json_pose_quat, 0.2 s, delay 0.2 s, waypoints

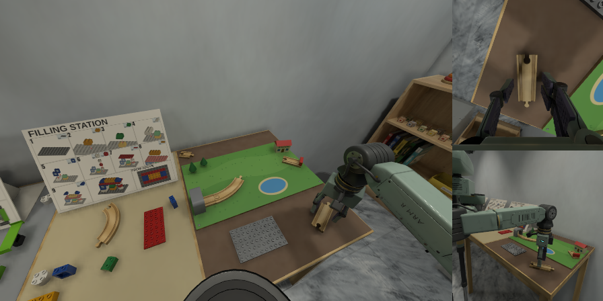R 567 -274 44, 0 0 -100, 54 84 0, 52. Base. Camera 240 13 554, 75 11 -65, 15 -99 0
{"arm": {"position": [0.567, -0.274, 0.044], "rotation": [0.000, 0.281, 0.960, 0.000], "gripper": 0.052}, "base": [0.000, 0.000, 0.000]}

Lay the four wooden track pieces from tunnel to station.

{"arm": {"position": [0.569, -0.275, 0.035], "rotation": [0.001, 0.286, 0.958, 0.001]}, "base": [0.000, 0.000, -0.001]}
